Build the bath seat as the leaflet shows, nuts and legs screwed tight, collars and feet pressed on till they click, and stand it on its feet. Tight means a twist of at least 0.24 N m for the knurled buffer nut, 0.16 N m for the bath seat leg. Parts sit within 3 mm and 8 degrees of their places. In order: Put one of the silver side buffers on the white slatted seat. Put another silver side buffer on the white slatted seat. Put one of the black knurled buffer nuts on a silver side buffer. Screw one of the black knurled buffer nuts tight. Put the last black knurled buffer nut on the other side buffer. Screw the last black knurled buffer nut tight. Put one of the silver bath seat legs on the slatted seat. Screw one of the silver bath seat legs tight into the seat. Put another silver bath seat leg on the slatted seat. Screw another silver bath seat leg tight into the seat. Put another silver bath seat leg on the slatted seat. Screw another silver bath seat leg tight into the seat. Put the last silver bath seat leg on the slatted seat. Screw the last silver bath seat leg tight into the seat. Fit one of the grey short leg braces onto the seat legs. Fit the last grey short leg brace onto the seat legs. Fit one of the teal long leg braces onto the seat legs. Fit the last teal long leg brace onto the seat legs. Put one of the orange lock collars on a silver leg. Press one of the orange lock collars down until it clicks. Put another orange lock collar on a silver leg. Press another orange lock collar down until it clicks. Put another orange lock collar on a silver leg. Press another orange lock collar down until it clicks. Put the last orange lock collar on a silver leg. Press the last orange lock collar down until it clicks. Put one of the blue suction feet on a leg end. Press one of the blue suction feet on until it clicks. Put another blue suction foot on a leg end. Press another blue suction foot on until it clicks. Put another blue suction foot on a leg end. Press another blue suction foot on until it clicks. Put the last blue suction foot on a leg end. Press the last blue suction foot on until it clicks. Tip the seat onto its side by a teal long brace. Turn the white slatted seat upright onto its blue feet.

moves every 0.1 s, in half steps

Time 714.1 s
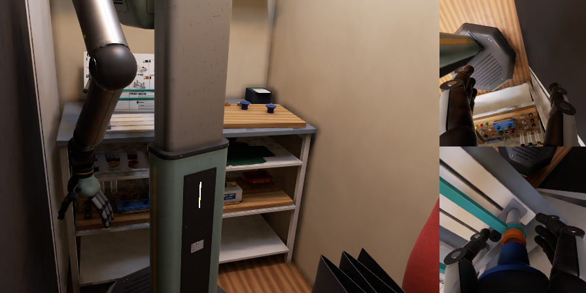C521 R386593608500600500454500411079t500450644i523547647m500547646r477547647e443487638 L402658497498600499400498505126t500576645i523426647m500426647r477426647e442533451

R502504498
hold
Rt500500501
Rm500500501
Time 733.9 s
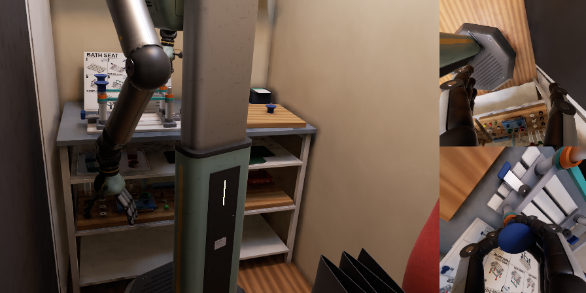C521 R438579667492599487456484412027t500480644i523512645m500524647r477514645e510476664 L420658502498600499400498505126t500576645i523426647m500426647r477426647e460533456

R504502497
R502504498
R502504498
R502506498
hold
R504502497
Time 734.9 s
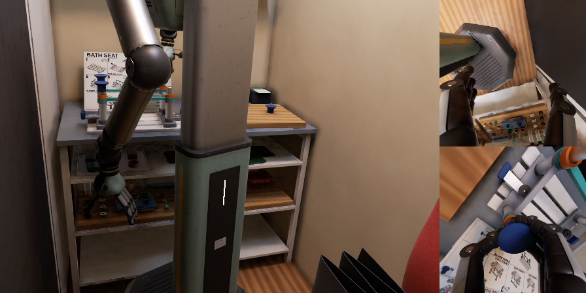C521 R438579667492599487456484412027t500480644i523512645m500524647r477514645e510476664 L420658503498600498400498505126t500576645i523426647m500426647r477426647e460533456

R503506495
hold
R501502496
R501500496
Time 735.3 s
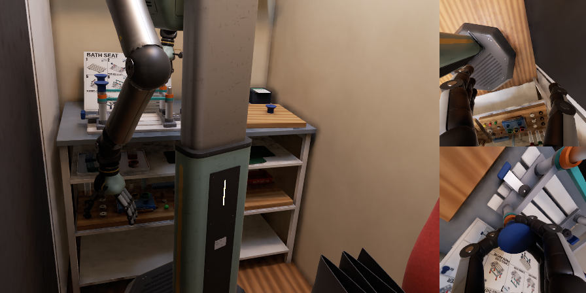C521 R438579667492599487456485412027t500480644i523512645m500524647r477514645e510476664 L420658503498600498400498505126t500576645i523426647m500426647r477426647e460533456

R503502495
R503504495
hold
R501506496
hold
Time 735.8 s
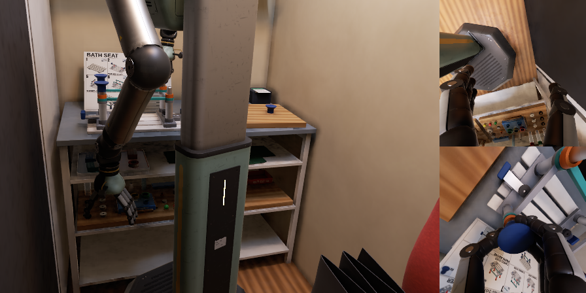C521 R438579667492599487456485412027t500480644i523512645m500524647r477514645e510476664 L420658503498600498400498505126t500576645i523426647m500426647r477426647e460533456

R501502496
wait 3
R501504496
Ri500497499m500484496r500495498
R499504496
R497502496
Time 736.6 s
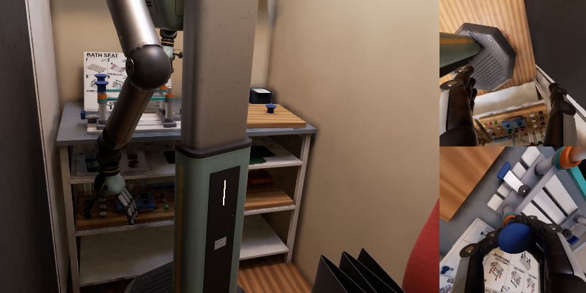C521 R438579667492599487456485412027t500480644i523512645m500524647r477513645e510476664 L420658503498600498400498505126t500576645i523426647m500426647r477426647e460533456

R495500497
R498500498
R498498500
R496498501
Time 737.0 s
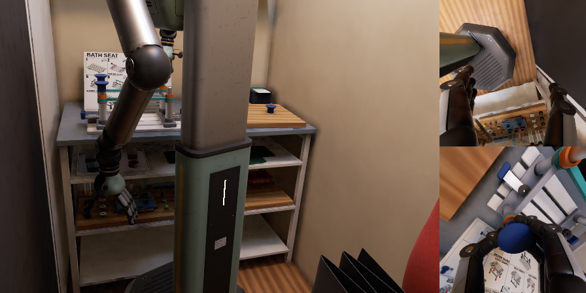C521 R438579667492599486456484412027t500479644i523512645m500524647r477513645e509476664 L420658503498600498400498505126t500576645i523426647m500426647r477426647e460533456

R496498501
R498496502
R500498500
R500502500
R502504500
hold
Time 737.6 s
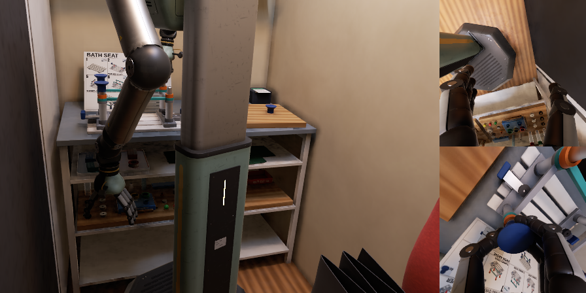C521 R438579667492599486456484412027t500479644i523512644m500524647r477513645e509476664 L420658503498600498400498505126t500576645i523426647m500426647r477426647e460533456

R500504500
R502502502
R505500503
R503502506
R505500505
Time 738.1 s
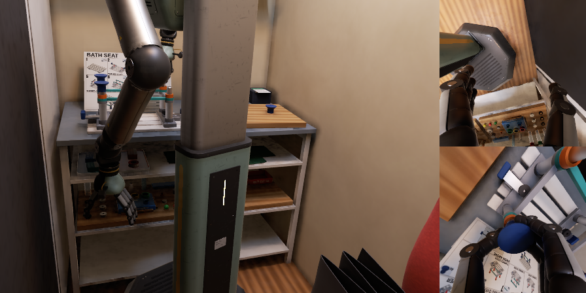C521 R438579667492599486456484412027t500479644i523512645m500524647r477513645e509477664 L420658503498600499400498505126t500576645i523426647m500426647r477426647e460533456

R506498499
R506500497
R504502499
R504504497
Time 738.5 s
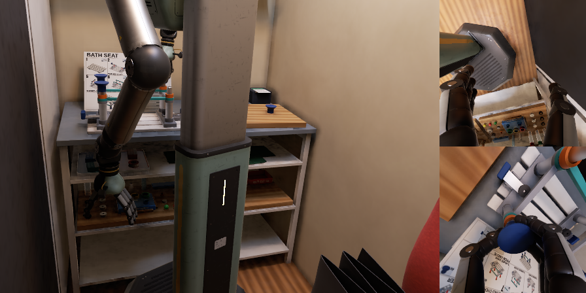C521 R438579667492599486456484412027t500479644i523512645m500524647r477513645e510476664 L420658503498600498400498505126t500576645i523426647m500426647r477426647e460533456

hold
R504504499
R508502499
R510502498
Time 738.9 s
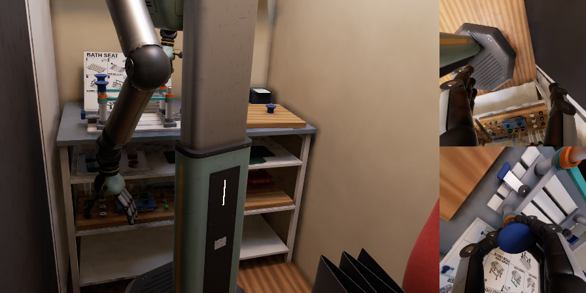C521 R438579667492599487456484412027t500479644i523512645m500524647r477513645e510477664 L420658503498600498400498505126t500576645i523426647m500426647r477426647e460533456

R510502498
R510498497
hold
R504502497
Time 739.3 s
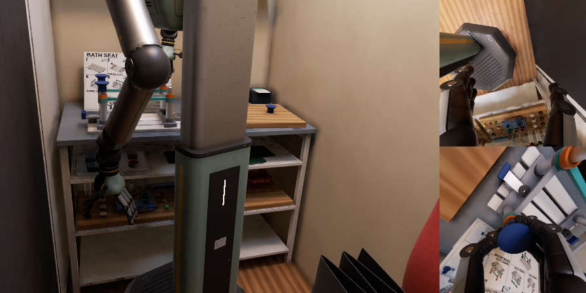C521 R439579667492599486456484412027t500479644i523512644m500524647r477513645e511476664 L420658503498600498400498505126t500576645i523426647m500426647r477426647e460533456

R502504498
R502506498
hold
R504506497
R503502495
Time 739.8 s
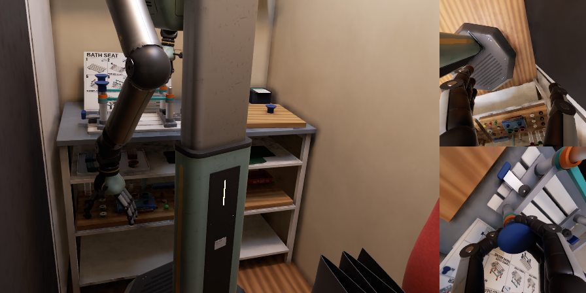C521 R439579667492599487456485412027t500479644i523512645m500524647r477513645e510477664 L420658503498600499400498505126t500576645i523426647m500426647r477426647e460533456

hold
R501504496
hold
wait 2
R503502493
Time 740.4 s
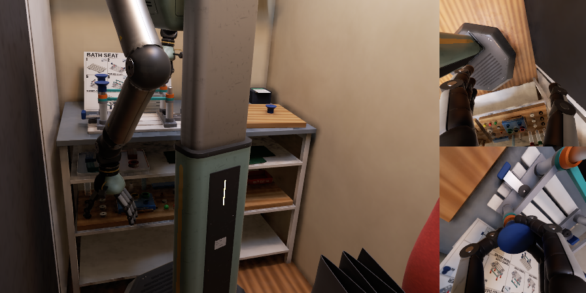C521 R439579667492599487456485412027t500479644i523512645m500524647r477513645e510477664 L420658503498600498400498505126t500576645i523426647m500426647r477426647e460533456

R500500490r500497499
hold
R500500490
R499498492
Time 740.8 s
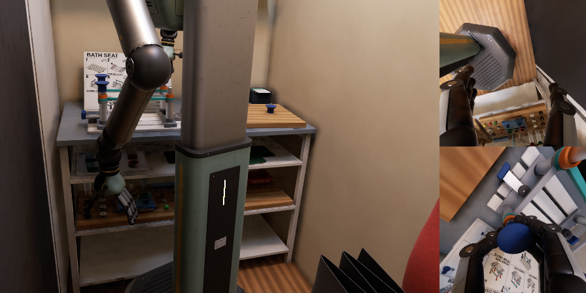C521 R439579667492599487455485412027t500479644i523511644m500523647r477513645e510477664 L420658503498600498400498505126t500576645i523426647m500426647r477426647e460533456

R499500494
R499502494
R499502496
R499504496
R499504494
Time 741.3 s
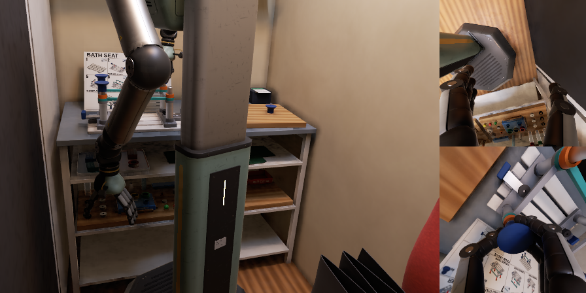C521 R439579667492599487455485412027t500479644i523511644m500523647r477513645e510477664 L420658503498600498400498505126t500576645i523426647m500426647r477426647e460533456

R497502492
R495500491
R493500491
R493498491
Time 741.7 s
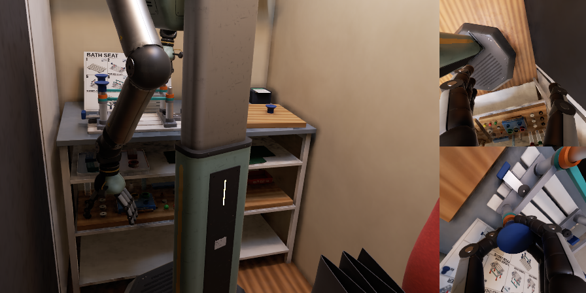C521 R438579667493599487455485412027t500478645i523511644m500523647r477512645e510477664 L420658503498600498400498505126t500576645i523426647m500426647r477426647e460533456

R497498494
hold
R497502494
R497502496
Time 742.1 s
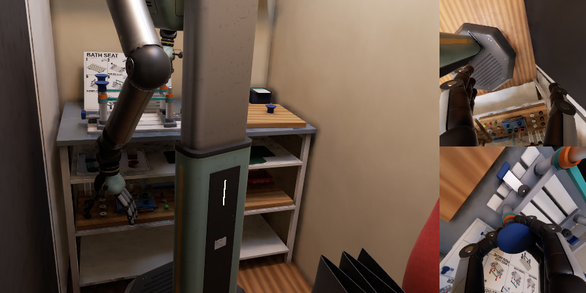C521 R438579667492599487455485412027t500478645i523511644m500523647r477512645e510477664 L420658503498600498400498505126t500576645i523426647m500426647r477426647e460533456

R499504496
R497502494
R493500495
R491500497
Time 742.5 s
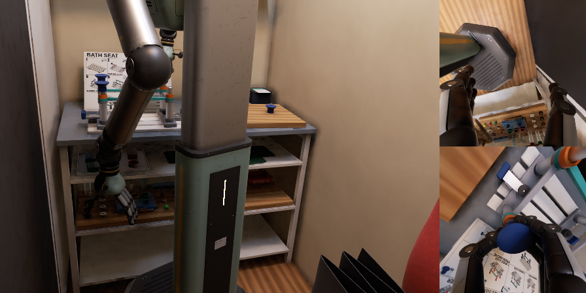C521 R438579667493599487455485412027t500478644i523511644m500523647r477512645e509477664 L420658503498600498400498505126t500576645i523426647m500426647r477426647e460533456

R491498495
R490496498
R493498497
R498500498
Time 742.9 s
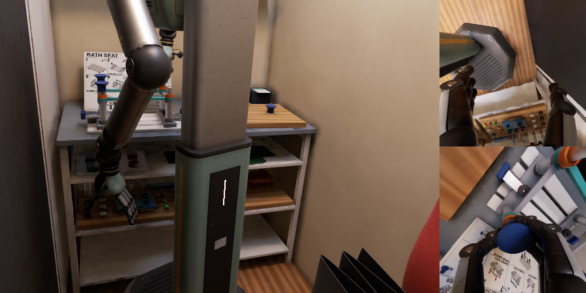C521 R438579667493599487456485412027t500478645i523511644m500523647r477512645e509477664 L420658503498600498400498505126t500576645i523426647m500426647r477426647e460533456

hold
R500502498
hold
R498504498
R496502499
R496500501
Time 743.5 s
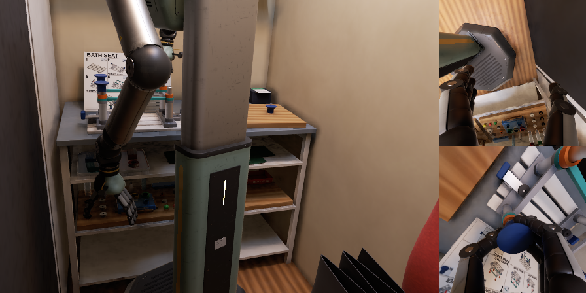C521 R438579667492599487456485412027t500478644i523511644m500523647r477512645e509477664 L420658503498600498400498505126t500576645i523426647m500426647r477426647e460533456

R500500500
hold
R500502500
hold
R500504498
R500504500
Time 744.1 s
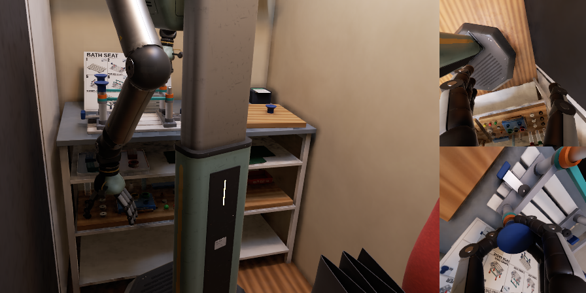C521 R438579667492599487456485412027t500479644i523511644m500523647r477512645e509477664 L420658503498600499400498505126t500576645i523426647m500426647r477426647e460533456

R501500504
R499500504
R499500506
R501498504
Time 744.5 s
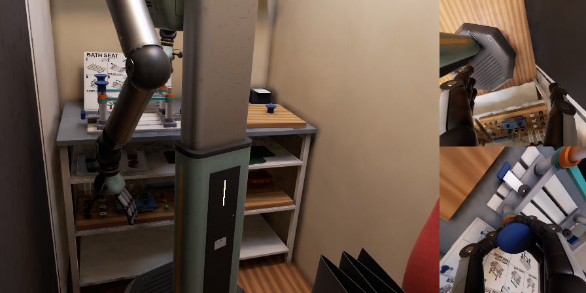C521 R438579668492599486456484412027t500479644i523511644m500523647r477513645e509477664 L420658503498600498400498505126t500576645i523426647m500426647r477426647e460533456

R502498500
R504500497
R502502498
R502504498
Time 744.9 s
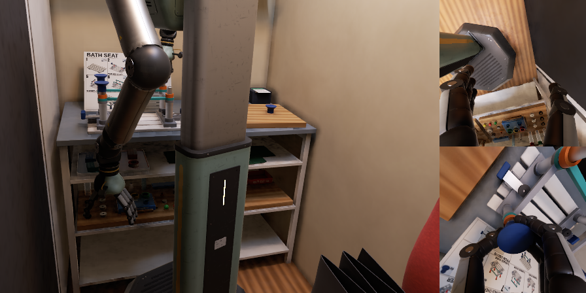C521 R438579667492599487456484412027t500479644i523511644m500523647r477513645e509477664 L420658503498600498400498505126t500576645i523426647m500426647r477426647e460533456

hold
R504502501
R504500501
R506500501
R507500503
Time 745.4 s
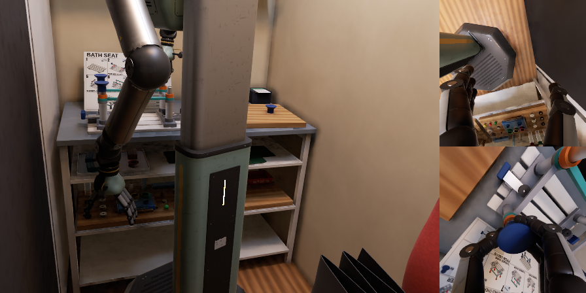C521 R438579668492599486456484412027t500479644i523512644m500524647r477513645e510477664 L420658503498600498400498505126t500576645i523426647m500426647r477426647e460533456

R509498503
R506498499
R504502497
R502504498
